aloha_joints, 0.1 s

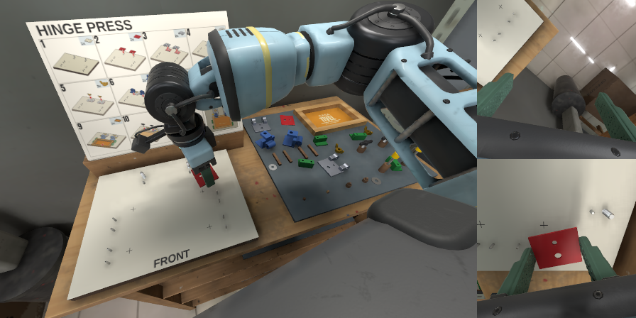R joints 135 20 -102 101 -79 86 -18, 476 -69 76, 1 -10 -99, 99 12 0, 59. L joints 153 63 -93 116 -63 107 -98, 399 308 241, -1 0 -100, -42 91 0, 110. Torso joints 369. Base. Head -25 48. Camera 199 -33 419, 61 -28 -74, -42 -91 0
[2.673, 1.101, -1.616, 2.030, -1.107, 1.876, -1.718, 1.00, 2.355, 0.355, -1.788, 1.769, -1.382, 1.499, -0.315, 0.53, 0.369, 0.000, 0.000, 0.000, -0.435, 0.838]

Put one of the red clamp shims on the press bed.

[2.673, 1.102, -1.615, 2.030, -1.106, 1.875, -1.717, 1.00, 2.313, 0.249, -1.737, 1.625, -1.412, 1.498, -0.722, 0.44, 0.369, 0.000, 0.000, 0.000, -0.435, 0.838]
